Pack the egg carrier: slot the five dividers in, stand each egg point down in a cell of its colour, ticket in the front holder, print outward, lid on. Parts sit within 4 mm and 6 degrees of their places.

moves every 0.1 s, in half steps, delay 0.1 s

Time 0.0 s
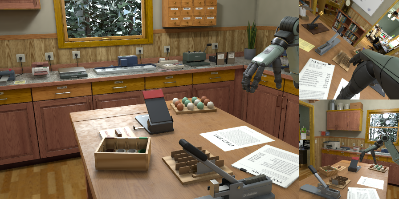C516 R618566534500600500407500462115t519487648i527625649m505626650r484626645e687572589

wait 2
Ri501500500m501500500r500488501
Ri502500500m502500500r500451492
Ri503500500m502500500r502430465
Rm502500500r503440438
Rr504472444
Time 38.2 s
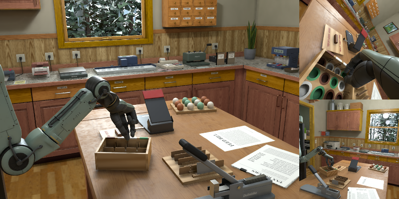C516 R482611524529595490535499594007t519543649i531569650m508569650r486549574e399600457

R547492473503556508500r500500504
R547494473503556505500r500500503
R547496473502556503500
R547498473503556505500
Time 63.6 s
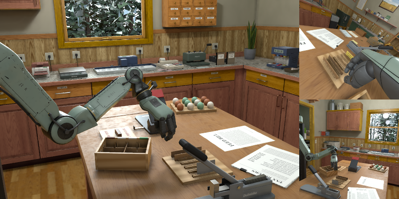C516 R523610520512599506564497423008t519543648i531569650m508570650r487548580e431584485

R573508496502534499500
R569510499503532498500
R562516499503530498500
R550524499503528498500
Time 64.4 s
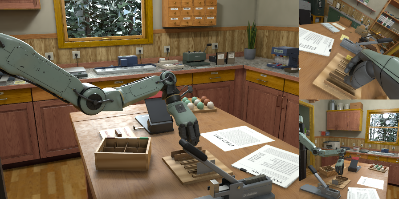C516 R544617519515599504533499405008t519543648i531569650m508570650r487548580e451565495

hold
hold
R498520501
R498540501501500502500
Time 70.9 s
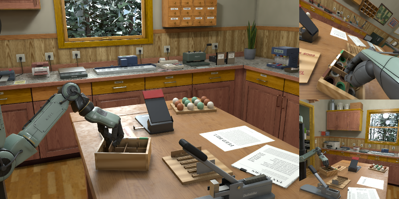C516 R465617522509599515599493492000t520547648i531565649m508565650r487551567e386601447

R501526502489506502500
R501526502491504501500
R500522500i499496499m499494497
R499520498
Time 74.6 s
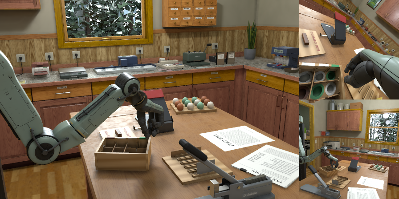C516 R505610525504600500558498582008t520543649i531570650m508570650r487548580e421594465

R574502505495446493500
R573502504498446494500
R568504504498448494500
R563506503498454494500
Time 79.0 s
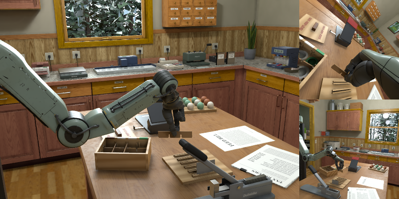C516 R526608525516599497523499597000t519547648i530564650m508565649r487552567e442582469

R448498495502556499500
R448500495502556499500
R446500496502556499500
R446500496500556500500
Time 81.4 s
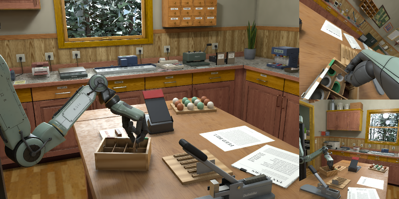C516 R489614520507600494599492488000t519547648i530564650m508565649r487552567e403598466

R498506501491500501500
R499506503490500500500
R499510503493500500500
R499514503494500502500
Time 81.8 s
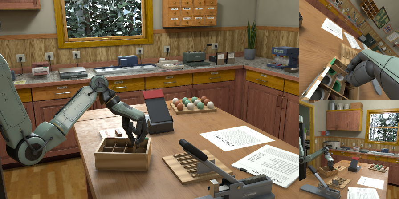C516 R489615520507599488599492489000t519547648i530564650m508565649r487552567e403598468

R501512504496500501500
hold
R500500500
Rt502511497m499496499
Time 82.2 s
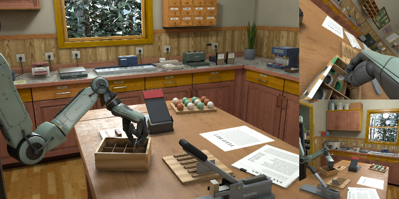C516 R489617521507599485599492489000t519547648i530564650m508565649r487552567e404597468

hold
R499510498
R499524498502502499500
R501528497
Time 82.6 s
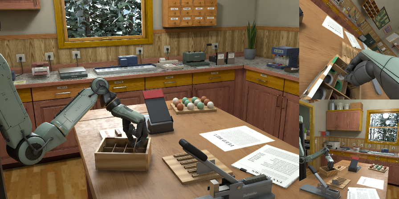C516 R489619521507599486599492489000t519547649i530564650m508566650r487552567e403598468

R500524500
R500522500
R500522500
R500516500
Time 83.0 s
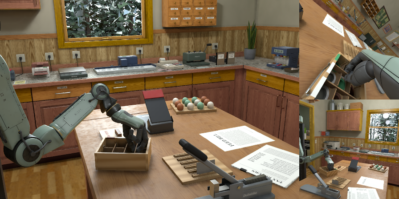C516 R489624520507599486599491488000t519547649i530564650m508566650r487552567e402598466

hold
hold
R497500499t502510497
Rt501504499i500497499m500498499
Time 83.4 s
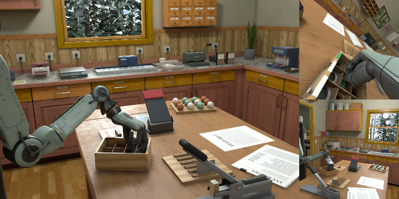C516 R489626521507599486599491488000t519547649i530564650m508566650r487552567e401598466

R497500499t500499500i500501500m500501500
R497496499
R500476500t500499500i499501500
R503452501t500499500m500501500
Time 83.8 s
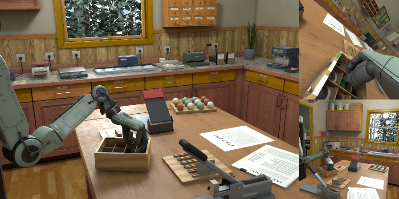C516 R488625520507599486599492488001t519546649i531566651m508567650r487552567e401598466

R503444501t500498500i500502500m500502500
R502452499t500494500i500506500m500505500r500499502
R502472499t500495500i500507500r500498506
Ri500504500
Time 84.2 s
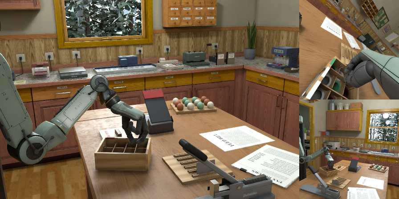C516 R489614520507599486599491488008t519542649i530569651m508570650r487551568e404597469

Ri500502499r500499506
Rr500499506
Rt500503500i501496500m500498500r500498507
R500506500508496504500t500506500m500495500
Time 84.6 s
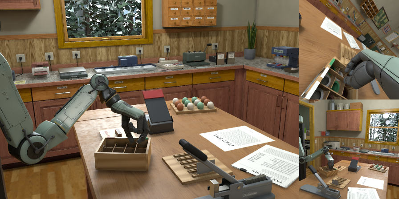C516 R489614520507599486599491488013t519540649i530572650m508572650r487549576e404597469

R501514497516494509500i500495500
R501518494518494509500t500505500i500494500m500495500
R499518496517494508500t500505500i500494500m500495500
R501516497511496505500m500495500
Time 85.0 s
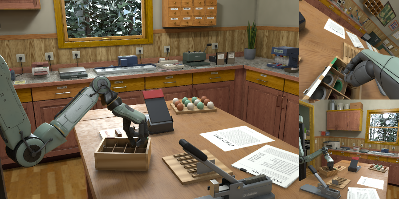C516 R489617520502600497600498492000t519547649i531566651m508566650r487548580e403598466

R500516500504498502500t501506498i499496498m500496498r500500499
R501516502t501514495i498492497m500493497r500500497
R500514500t502520492i497490496m499491495r500500496
R500514500t501514495i498493497m500494497r500500496
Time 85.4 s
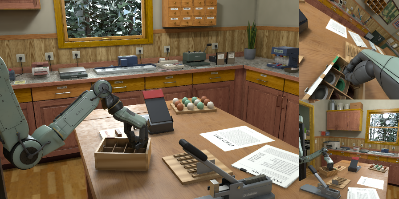C516 R489620520500600500600500493000t519551648i531561650m508562649r487548578e402598464

R499514498t501508498i499496499m500497499r500500496
R499514498t501506498i499497499r500501497
R500514500t501505498m500498499
Ri499496499r500501500
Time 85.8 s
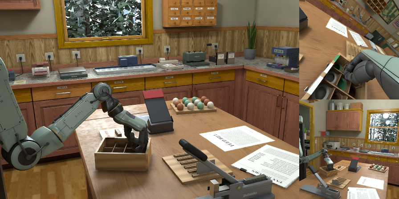C516 R489623520500600500600500493000t519551648i531562650m508562649r487549574e401599463

R498504501r500500501
R498484501t501506499
R500462500r500500501
R500450500i499497498
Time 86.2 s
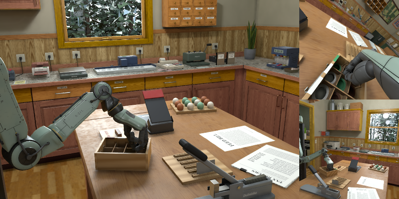C516 R489621520500600500600500493000t519551648i531561650m508562649r487549574e402599463

R500454500t500504499i500498499m500498500r500500501
R500474500r500500502
R500492500t501505498i499497499m499497499
Ri499497499r500500501
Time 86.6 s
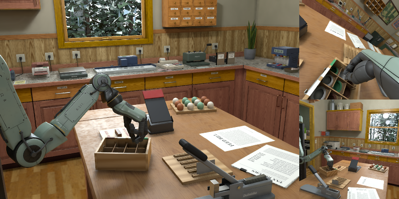C516 R489613520500600500600500493000t520551649i531562650m508562650r487549576e404598466

hold
Rt500503499i499498499m500498499r500500498
Rt500502499m500499499r500500499
hold
Rt500503499
Rt501504499m500498500
Rt500497501i501508502m500495497
Rt500480504i500526505m499487482r500500501
Rt498458503i496545503m498484459r500500502
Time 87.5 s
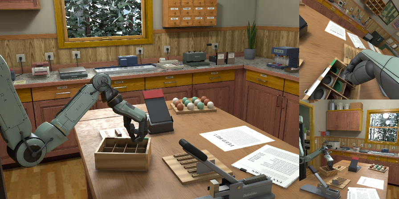C516 R489613520500600500600500493000t519550648i531563650m508561650r487549575e404598466

Rt497450500i491550497m500493449r500499504
Rt501462497i490535494m501502464
Rt502474495i493520494
Ri496508497m501502496r500500501
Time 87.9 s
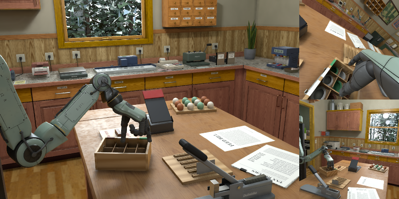C516 R489613520500600500600500493063t518501651i523617651m507549597r487548579e404598466

Rt500492498m500502496
hold
Rt500499500
hold
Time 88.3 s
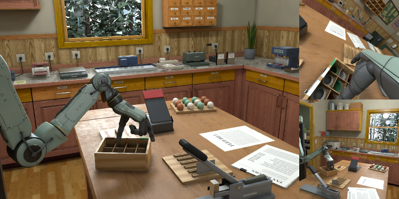C516 R489613520500600500600500493082t519487647i519625648m507552590r487548580e404598466

hold
R497476521511502498500t500501500i500492502
R493456543522504497500t500504501i500489502
R489466568529504497500t500508501i500487501
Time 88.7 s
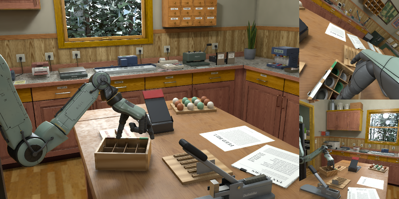C516 R488609525501600508600499491077t519489648i519618650m507552590r487548580e405597467

R486488585531504496500t500510501i500489500
R487498584528504495500t500511500i500489500
R490500570524504496500t500510500i500490500
R494500538513502498500t500510500i500489500
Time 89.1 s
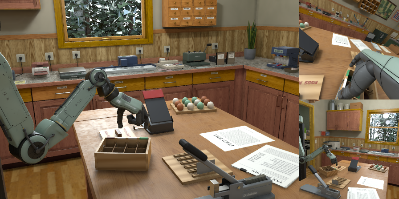C516 R486607542505596526599498488059t520500649i519605650m507552590r487548580e405597469

R498500511t500511500i500489500
Rt500511500i500489500
Rt500511500i500495500
Rt500510500i500495500
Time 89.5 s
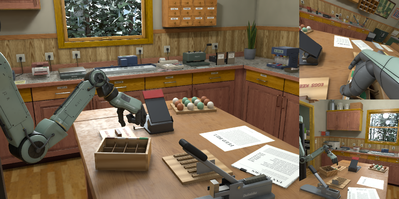C516 R485607545505595530599498488040t520513649i520592650m507552590r487548580e404597470

Rt500510500i500496500
Rt500501500i500495500m500501499
Rt500509499i501486498m501500497r500501497
Rt500501500i500499500m500501500r500501500
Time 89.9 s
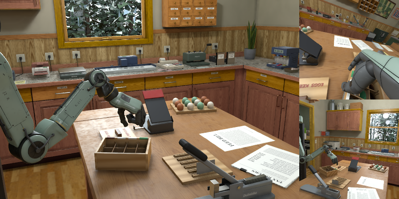C516 R485607545505595530599498488029t520522649i520588650m507552589r487548580e404597470

Rt500502500i500499500m500500501r500500501 B499500499
Rt500499500i499506501 B497500497
Rm500500501 B494500495
B490500492
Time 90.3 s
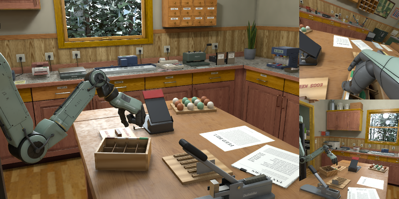C516 R486607544505595530599499487025t520525649i520586650m508552589r487548580e404597470

B486500491
R498498501 B483500490
B480500487
B477500484
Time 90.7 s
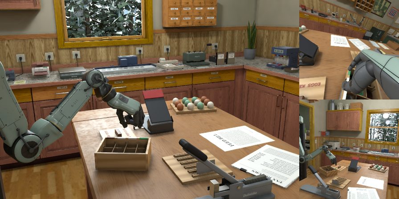C516 R484607541507595530598499482026t520525648i520587650m508552590r487548580e399597471

B474500482
B471500481
B467500477
R500500500 B464500474
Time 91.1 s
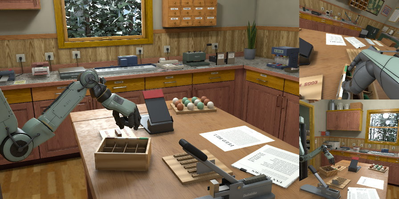C516 R479607536510595529596499472026t520525648i520587650m508552590r487548580e387597475

B462500470
B459500466
B456500462
B454500458
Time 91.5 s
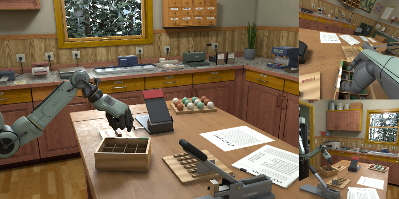C516 R473607533512595528593499463026t520525648i520587650m508552590r487548580e377597480

B451500454
R499500498 B449501451
B447501447
B445502445
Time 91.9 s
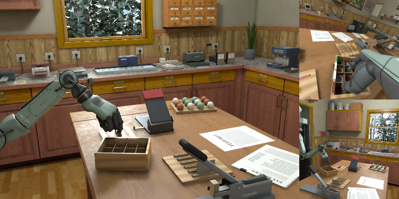C516 R464607528516595526587498450026t520525648i520587650m508552590r487548580e362597489

B443502442
R501500502500502500500 B441502441
B439502440
B437503437
